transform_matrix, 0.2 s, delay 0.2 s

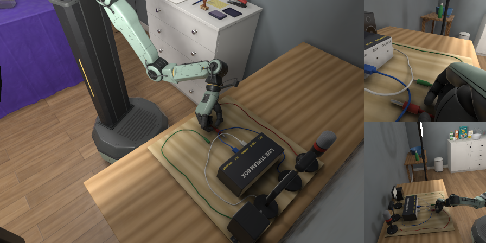R 700 -171 775, 45 -17 -87, -36 -93 0, 6, tips 22 38 129, 24 75 131, 8 52 90, -13 49 80. Camera 868 -797 1577, -30 57 -77, 88 47 1
matrix: 0.815 -0.359 0.455 0.700 -0.314 -0.933 -0.174 -0.171 0.487 -0.001 -0.873 0.775; gripper: 0.006; thumb: 0.022 0.038 0.129; index: 0.024 0.075 0.131; middle: 0.008 0.052 0.090; ring: -0.013 0.049 0.080

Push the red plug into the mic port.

matrix: 0.814 -0.358 0.457 0.703 -0.314 -0.934 -0.173 -0.172 0.489 -0.002 -0.872 0.766; gripper: 0.000; thumb: 0.022 0.043 0.129; index: 0.024 0.066 0.131
